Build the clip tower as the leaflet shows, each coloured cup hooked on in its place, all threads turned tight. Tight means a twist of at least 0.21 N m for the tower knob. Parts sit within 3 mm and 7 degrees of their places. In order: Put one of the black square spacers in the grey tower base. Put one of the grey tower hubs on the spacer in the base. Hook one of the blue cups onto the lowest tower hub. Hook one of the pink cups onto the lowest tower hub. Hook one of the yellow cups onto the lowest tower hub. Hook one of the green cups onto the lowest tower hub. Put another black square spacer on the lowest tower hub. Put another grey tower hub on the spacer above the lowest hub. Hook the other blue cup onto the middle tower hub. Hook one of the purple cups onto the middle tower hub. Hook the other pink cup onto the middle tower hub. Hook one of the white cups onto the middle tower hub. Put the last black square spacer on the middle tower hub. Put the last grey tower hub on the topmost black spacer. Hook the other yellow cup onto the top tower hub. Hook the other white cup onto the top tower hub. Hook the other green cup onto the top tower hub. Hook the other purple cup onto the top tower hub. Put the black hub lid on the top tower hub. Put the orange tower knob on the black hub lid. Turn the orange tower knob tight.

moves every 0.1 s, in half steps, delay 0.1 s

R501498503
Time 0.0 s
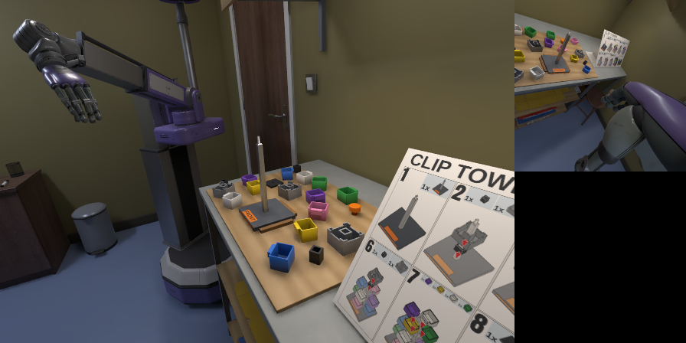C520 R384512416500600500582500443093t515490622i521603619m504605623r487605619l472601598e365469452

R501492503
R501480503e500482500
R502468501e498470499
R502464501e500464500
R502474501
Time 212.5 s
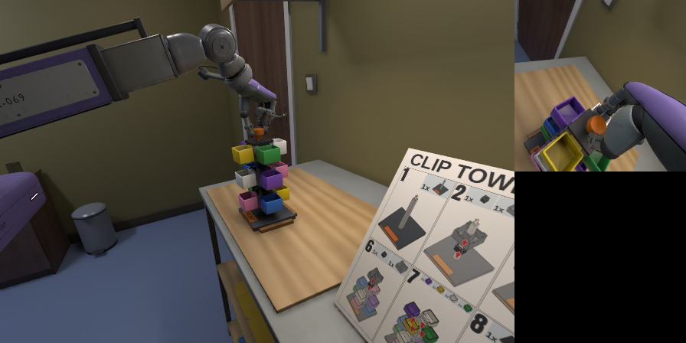C520 R495531416498600500578501563025t514526622i525565623m506567622r492529570l484530561e453485387

R499498496498634498500r500499496
R499498496498634500500t503515496r500500496l500501499
R499498496498634500500l500501499
R499498496498636500500
R499498496498634500500
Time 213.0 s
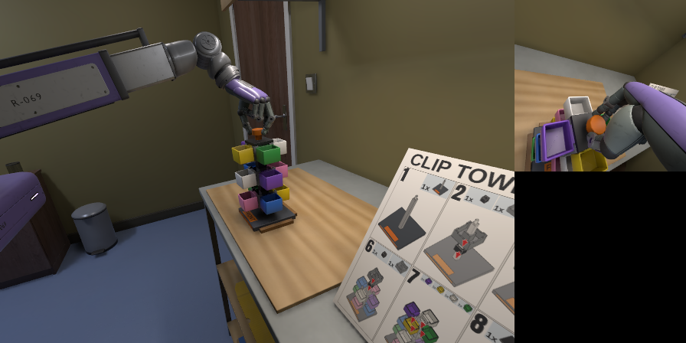C520 R495531416500600502591501459025t515526622i524565623m506566622r492528566l483530557e447485410

R499498496498630502500r500501497
R498498498499624504500
R498496498497594504500t501508498i499496499m500497499r500500499
Rt501500500i501500500m500499500r500499501
R498498498498490502500t501499500i500501500m500501500
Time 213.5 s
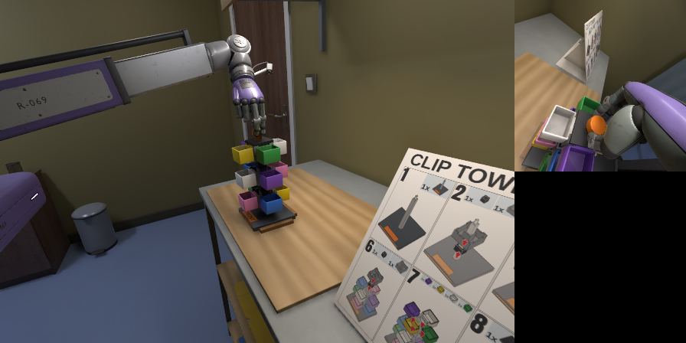C520 R495531415501600501520501402025t515526622i524565623m506566622r492529564l483531557e466484428

R497498496500432502500t501499500
R500498498500392500500i499501500m500501500
R500498498500372500500t500499500i500501500m500501500
R500498498500366500500t500496500i500503500m500503500
R497498496502366500500
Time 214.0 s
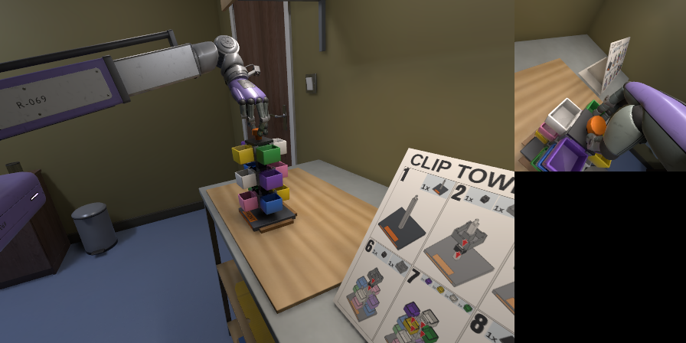C520 R495531416500600500562501421029t516524622i524567623m506568623r493528566l483531557e455485421

R498498498502366498500t500498500i500503500r500501502l500500502
R498498498502368498500t500501500i500503500m500501500r499500503l500499505
R500498498502366498500t500502500i500502500m500501500r499502506l499501508
R500496498504366497500r499502506l500501505
R502496498504366499500r500501505l500501503
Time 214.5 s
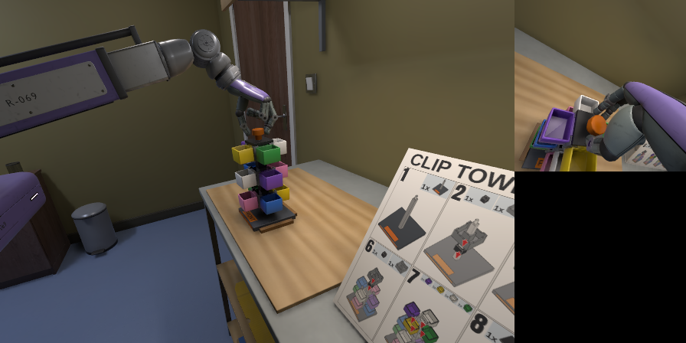C520 R495531416499600499598501519035t516522622i524572623m506571623r492529570l483530562e447485396

R502496498504366499500r500501503l500500505
R500496498504372499500t499505499i500494499m500497500r500501505l500501507
R500496498504380499500t499508499i500492499m500493500
R500496498504410499500t500511500i500494500m500490500
R500498498502450502500t500499500i500501500m500495500l500501501
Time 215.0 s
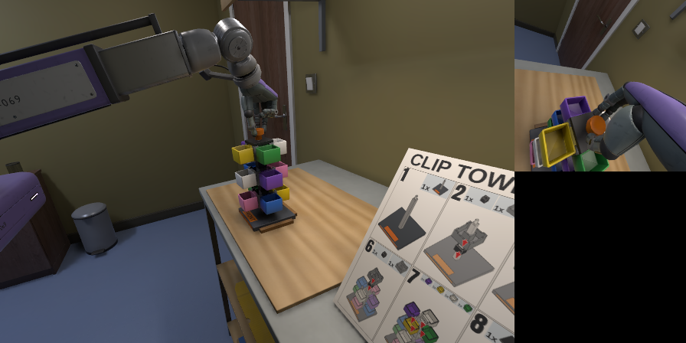C520 R495531416501600499532500595027t515525622i524567623m506568623r492531578l482532570e466485382

Rt499504498i499500499m500500499r500500499
R500500498500496502500t499510496i499497499m500498498r500499497l500500498
Rt499511496m500497498r500499496l501499496
Rt499510498r500499496l502499496
R498498500500506500500t499509498m500496499r500499496l502499496
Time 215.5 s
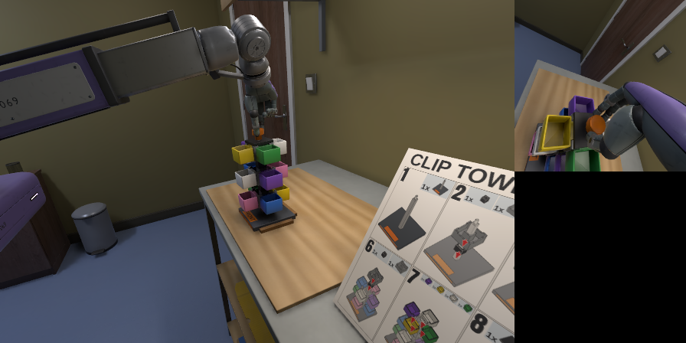C520 R495531416500600500510500599025t516527622i524567623m506567623r492531577l482532568e472485381

R498498500500544500500r500499496l501499496
R498498500500586502500t499510497i499496499r500499496l501499496
R498498500500618502500t500511496m499495498r500499496l501499496
R500500500500630500500t501512496i499496499m499494498r500499496l501500497
R500498498498632498500t502514496i499495499r500499496l500500497
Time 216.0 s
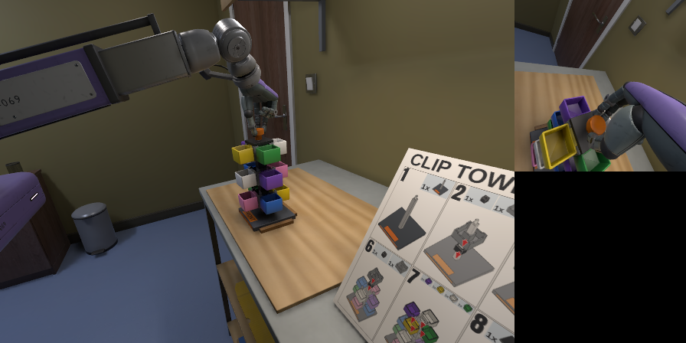C520 R495531416498600500554501584025t514527622i524567622m506567623r492529571l484530562e460485383

R500498498498636498500r500499496
R500498498498636498500r500499496l500501498
R500498498498636498500
R500498498498634498500
R500498498498634498500t502512496r500501498
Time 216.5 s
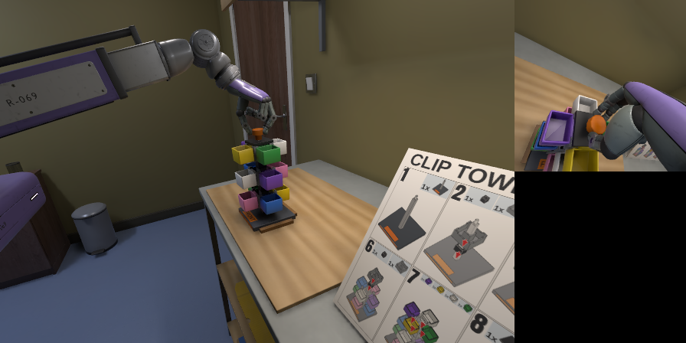C520 R495531416499600501600501502025t514527622i523567622m506567623r492528567l483531558e446485402

R500498498498636500500
R500498498498636502500
R497498496498628502500
R497498496496612503500t501509497i500496499m500495498r500500498
R498498498496572503500t500503500i500499500m500498500r500500499
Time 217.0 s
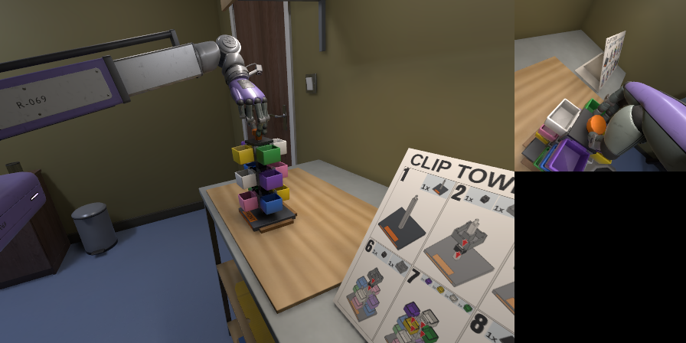C520 R495531416500600502547501412025t515527621i523567622m506567623r492528565l483531557e460484425

R498498498498522502500t499500500i500501500m500501500r500500501
R498498498500458502500t500499500r500500501
R497498496502408502500i500501500m500501500
R498498498502378500500t500499500i500501500m500501500r500500499
R500498498502368498500t500499500i500502500m500502500
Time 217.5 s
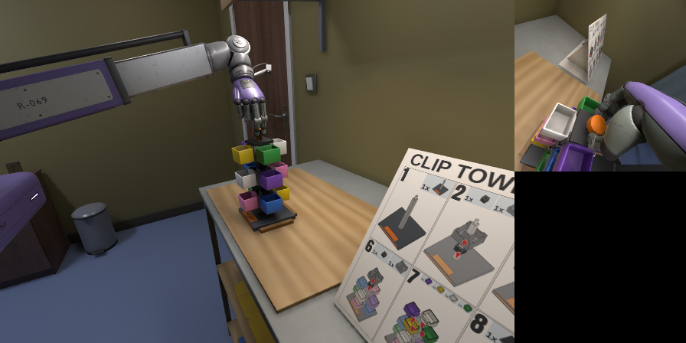C520 R495531416499600501534501406028t514525622i524569623m506568623r493528566l484531557e462485426

R500498498500366498500t500499500
R500498498500364498500i499500500
R500496498502366498500i499500500m500501500r499501505l500499504
R500496498504366497500t501499500i500501500r499501506l499500509
R499496496504368497500r499500506l499500506
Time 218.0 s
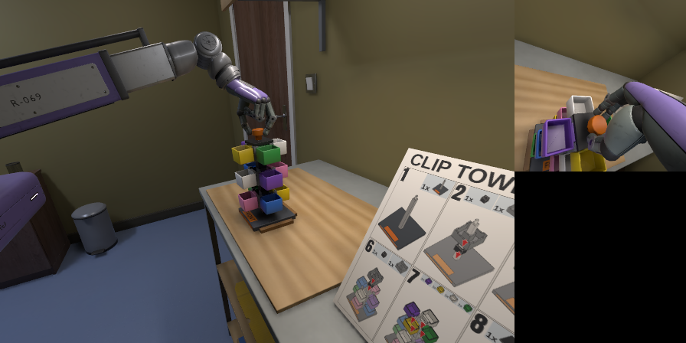C520 R495531416498600499599502487031t514525622i523570623m506571623r492528567l484531558e447485404

R499496496504366497500r500501503l500500504
R500496498504366497500r500501503l500501502
R500496500504368497500t500501500m500498500r500502505l500502507
R502496498506376497500t500505500i500497500m500495500
R502496498504390499500t500508500i500493500m500491500
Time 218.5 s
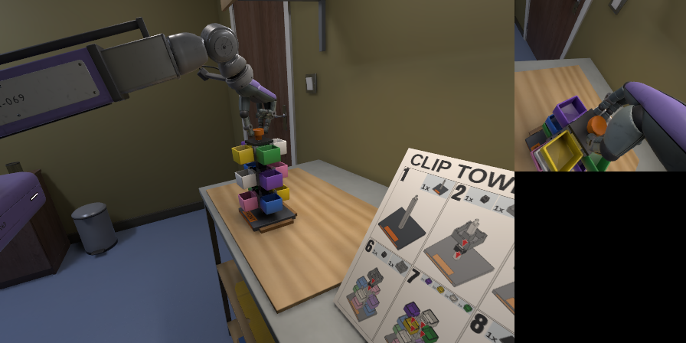C520 R495531416499600499566502575032t515524622i524571623m506571623r492530574l482531565e459485384

R502496498504430499500t500499500i500491500m500495500
R500498500502468502500t499502499i500498500m500499499
Rt499509497i500503499m500498498r500500498l500500499
Rt499513496i499502499m500497498r500499496l501499496
Rt499510498m500498499
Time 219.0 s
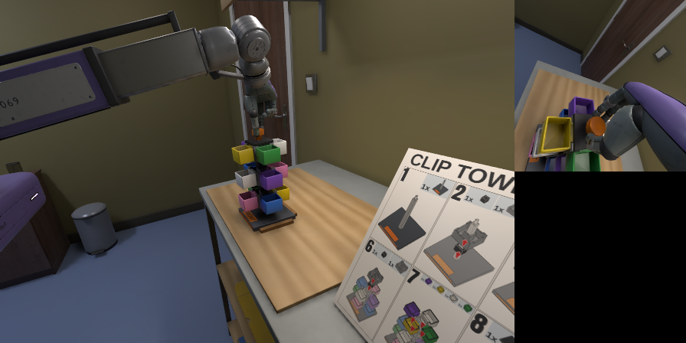C520 R495531416499600500510500600027t516524622i524566623m506566623r492531578l482532570e472485381

R500498498500524498500t500510498i500499500m500496499r500499496l502499496
R500498498500566498500t500511497i500498500r500499496l501499496
R500498498500604498500t500512497i500497500m500494498r500499496
R500498498500624500500t500513496i499496499r500499496l501499496
R500498498500632500500m500493497r500499496l501500496
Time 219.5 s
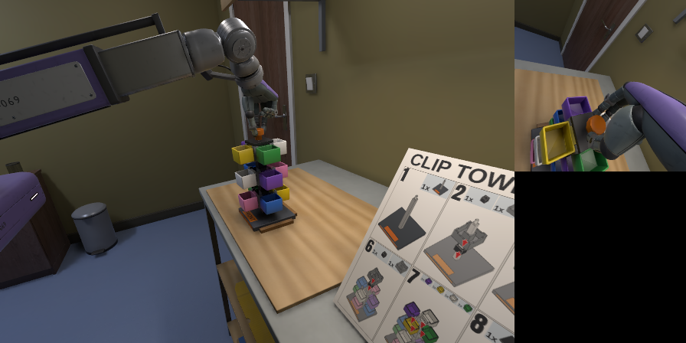C520 R495531416500600500535500594025t515527622i524567622m506567623r492530573l483531564e463485382

R500498498500636498500t501513496i499496499m500492497r500499496
R500498498498636498500r500499496l500500498
R500498498498634498500m500492498r500499496l500500498
R500498498498634498500
R499498496498636498500
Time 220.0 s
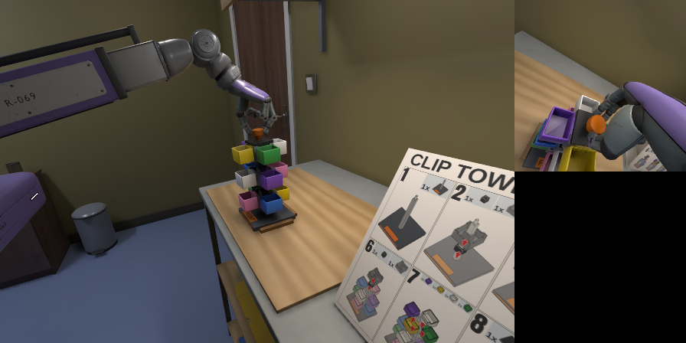C520 R495531416499600501600501502025t515527621i523567622m506567623r492528567l484530558e446485399

R499498496498636498500r500501498l500501499
R499498496498636500500
R499498496498632500500
R499498496498626502500t502513496r500501497
R499498496498594502500t501507499i500498500m500496499r500500499
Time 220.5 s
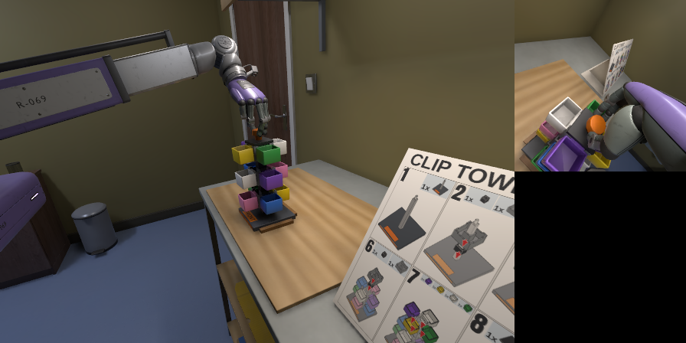C520 R495531415500600501556501417025t515527622i523567622m507566623r492528565l483531556e458485423

Rt500501500i500501500m500501500r500500501
R497498496498488500500t500500499
R500498498500432500500t501500500i500501500m500501500
R500498498500392500500t501500500i500501500m500501500
R499498496500374500500t500499500i500502500m500501500
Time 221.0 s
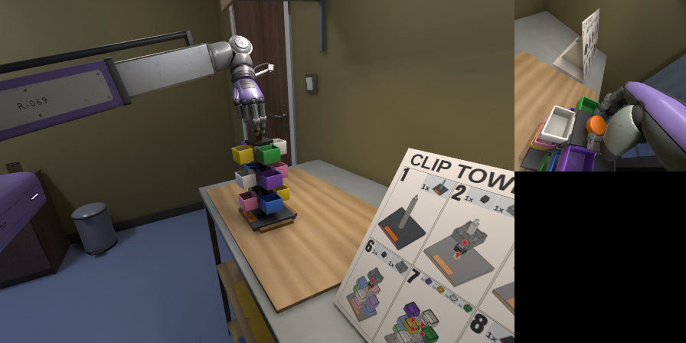C520 R495531415500600500525500403028t516525622i523568622m507568623r492529566l483531556e464485427

R497498496500368498500i500501500m500501500
R498496498500366498500i500499500
R498496498502366498500t499500500i500498500
R500498498502364498500i500499500m500502500r500500503l500499504
R500498498504366497500m500502500
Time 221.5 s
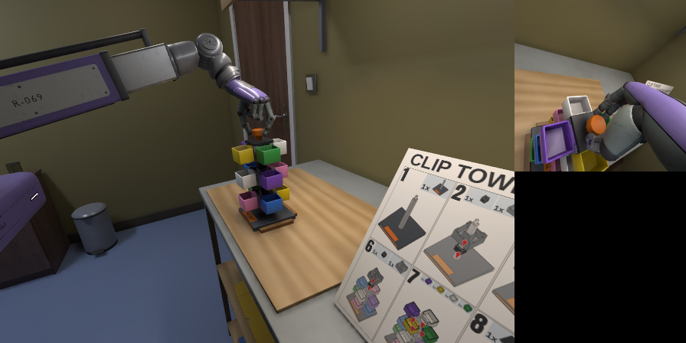C520 R495531416499600499597501475030t516524622i523568622m507569623r492529566l483531556e446485406

R500496498502366498500r500500503
R500494498504366497500l500500502
R502496498504366499500
R502496498504370499500t500504500i500504501m500496500r499503509l499502511
R500496500502380500500t500507500m500494500l499502510
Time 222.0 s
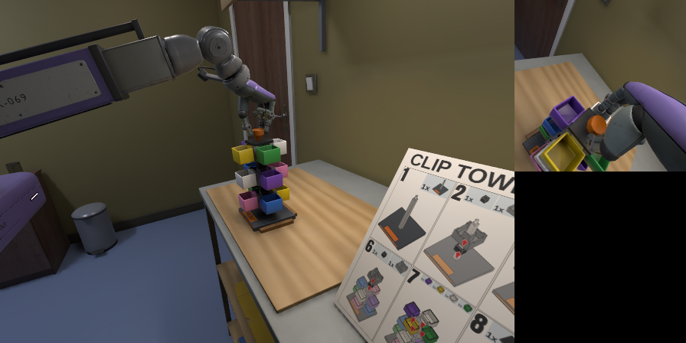C520 R495531416500600499566501575031t515524622i523569622m507571623r492529570l483530561e456486385

R500496498502408500500t500510500r499502506
R500498498502450502500t500501500i500498500m500499500
Rt499506498i500495499m500497498r500500499
Rt499510496i500492499m499493497r500499496l501499497
Rt499514495i500493499m499492497l502499496
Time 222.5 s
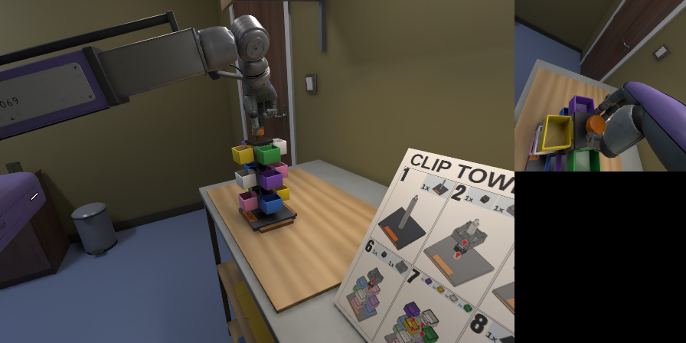C520 R495531416500600500510500599028t516526623i523570623m507567623r491531578l482532570e472485381

R500496500502506500500r500499496
R500498500500544500500t499512496r500499496l502500496
R500498500500586500500t499511497i499497499m500495498r500499496l501499496
R498498500500618500500t500512496m500495498r500499496l501499496
R498498500500628500500t501514496i499496499m500494498r500499496l501499496
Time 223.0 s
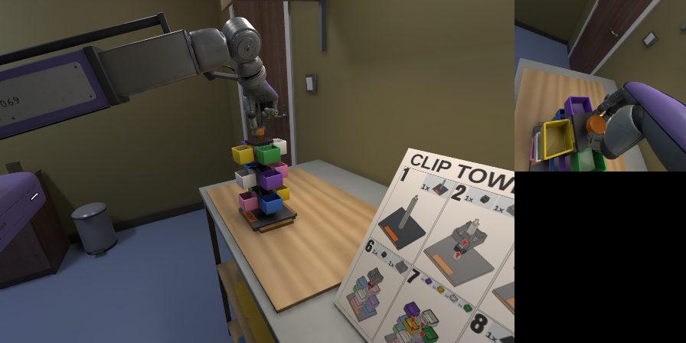C520 R495531416500600500527500596025t515527622i524567623m506566623r492530573l483531564e465485382

R500498500500634500500t502515496m500493498r500499496
R500498500500634498500r500499496l500500498
R500498498500634498500t503514496r500499496
R500498498498634498500r500500496l500501499
R500498498498634500500
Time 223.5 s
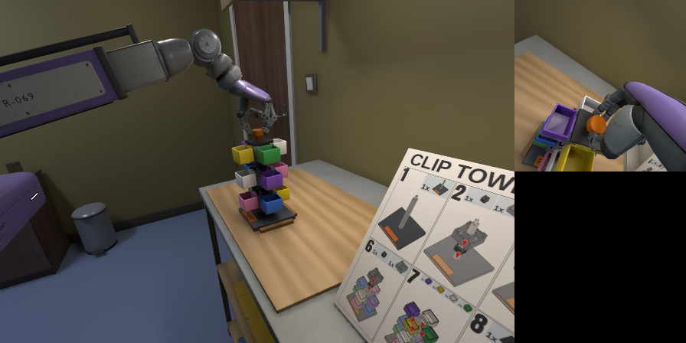C520 R495531416499600501599501513024t514528622i524567622m506567623r492528568l483530559e446486397

R500498498498634500500
R500498498498634500500i499495499r500500497l500501499
R500498498496636501500
R500498498496630503500
R498498498498614502500t501511497i499496499m500495498
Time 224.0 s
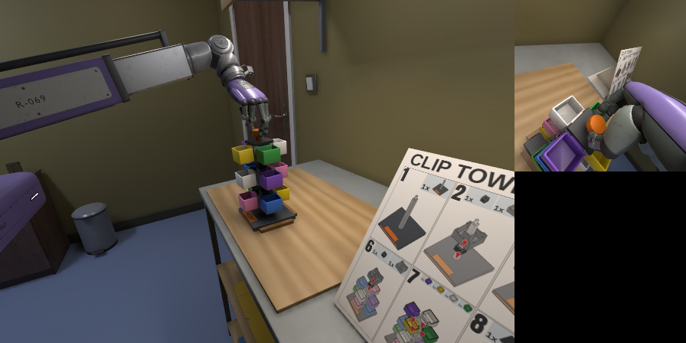C520 R495531416500600502565501424024t515527622i524567622m506566623r492528565l483531557e455485421

R498498498498572502500t500503499i500499500m500498499r500501500
R498498498498522502500t500499500i500501500m500501500r500500501
R500498498500458500500
R500498498500410500500t500499500i500501500m500501500
R497498496500380500500t500499500i500501500
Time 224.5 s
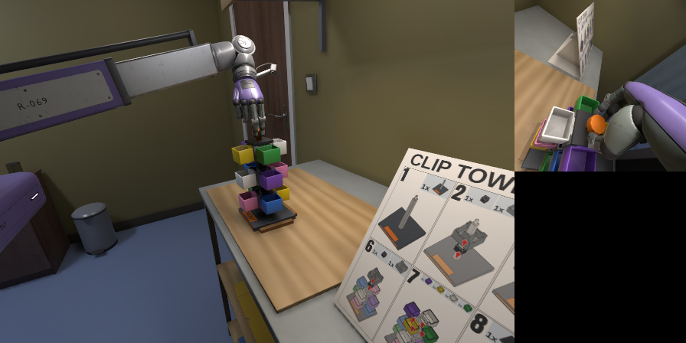C520 R495531416500600501517501402028t515526622i524569623m506568623r492529565l483531556e466485428

R499496496500370498500t500498500i500502500m500502500
R500496498502364498500
R500496498502366498500i500501500m500501500
R500498498502368498500t500499500m500501500r500500503l500500502
R500498498502366498500m500501500r499501505l500499506
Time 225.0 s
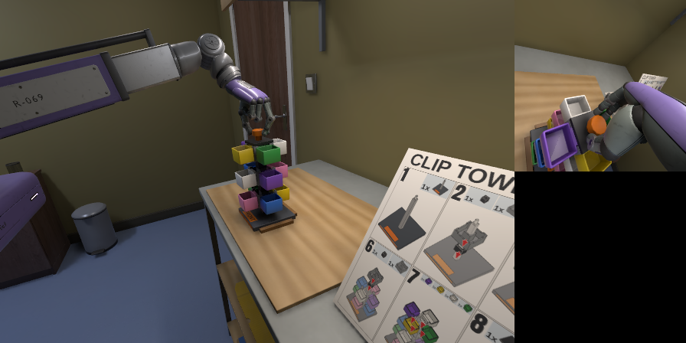C520 R495531416499600500594501465031t515524622i524570623m506570623r492529565l483531556e447485409

R500498498504366497500r500501505l500500510
R500496498504366497500i500501500r499502508l499501506
R500496498504366497500r500502506l500500503
R500496498504368497500t500502500m501498500r499502505l500501506
R500496498504376499500t500505500i500497500m501494500r500501503l500501506
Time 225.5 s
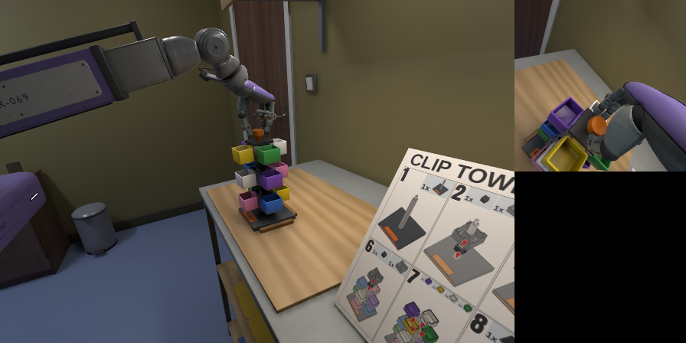C520 R495531416499600499574501568033t515523622i524571623m506571623r491530575l482531565e454486387

R500496498504392499500t500509500i500493500m500491500
R502496498502428502500t500499500i500490500m500494500
Rt499503499i500498500m500498499
R500498498500492502500t499509497i499503500m500497498r500499498l501500499
Rt499516495i499501499m500495497r500499496l501499496
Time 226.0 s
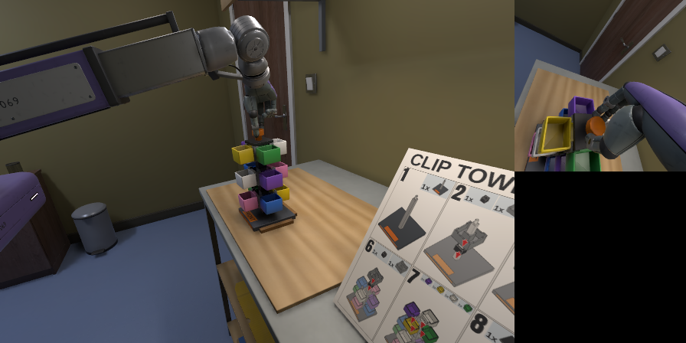C520 R495531416500600500510500599027t516524623i524565623m507566624r491532578l482532570e472485382

R500498498t500516495i499498499m499493497l502499496
R500498500502524500500t500515496i500496499m499492497r500499496l502499496
R500498498500566500500r500499496l501499496
R500498498500604500500r500499496l501499496
R500500498500626500500r500499496l501499496
